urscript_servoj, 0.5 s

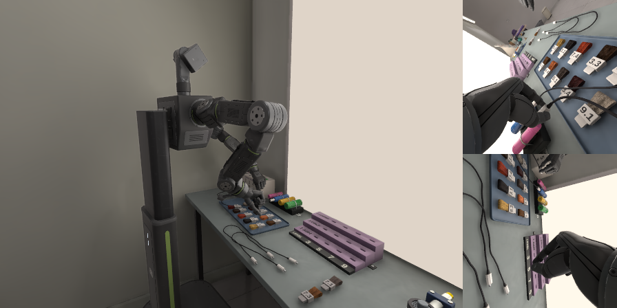R joints -46 95 -51 136 -55 -75 92, 177 -395 161, 22 -53 -82, 93 37 0, 0, tips 12 33 104, 15 42 105, 6 37 58, -8 34 51, -18 34 46. L joints 71 10 -119 68 129 -22 -81, 471 -65 89, 16 -8 -98, 23 97 -4, 3, tips 14 -28 105, 16 -48 106, 5 -38 53, -8 -36 47, -18 -35 43. Torso joints 876. Base. Camera -413 -1046 574, 56 80 -19, 82 -58 -2
servoj([-0.7981, 1.6639, -0.8819, 2.3710, -0.9530, -1.3104, 1.6033]) # right
rq_move(255) # right
set_thumb([0.012, 0.033, 0.104]) # right
set_index([0.015, 0.042, 0.105]) # right
set_middle([0.006, 0.037, 0.058]) # right
set_ring([-0.008, 0.034, 0.051]) # right
set_little([-0.018, 0.034, 0.046]) # right
servoj([1.2307, 0.1765, -2.0849, 1.1837, 2.2557, -0.3905, -1.4073]) # left
rq_move(246) # left
set_thumb([0.014, -0.028, 0.105]) # left
set_index([0.016, -0.048, 0.106]) # left
set_middle([0.005, -0.038, 0.053]) # left
set_ring([-0.008, -0.036, 0.047]) # left
set_little([-0.018, -0.035, 0.043]) # left
set_torso([0.876])
set_base([0.000, 0.000, 0.0000])

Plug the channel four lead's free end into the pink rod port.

servoj([-0.7980, 1.6604, -0.8809, 2.3696, -0.9533, -1.3094, 1.6008]) # right
set_thumb([0.013, 0.036, 0.103]) # right
set_index([0.015, 0.039, 0.104]) # right
set_middle([0.005, 0.037, 0.058]) # right
set_ring([-0.008, 0.035, 0.052]) # right
set_little([-0.017, 0.034, 0.046]) # right
servoj([1.1679, 0.0788, -2.1225, 1.0685, 2.1387, -0.3107, -1.2179]) # left
rq_move(255) # left
set_thumb([0.017, -0.039, 0.102]) # left
set_index([0.015, -0.035, 0.102]) # left
set_middle([0.005, -0.038, 0.052]) # left
set_base([0.000, 0.000, -0.0004])
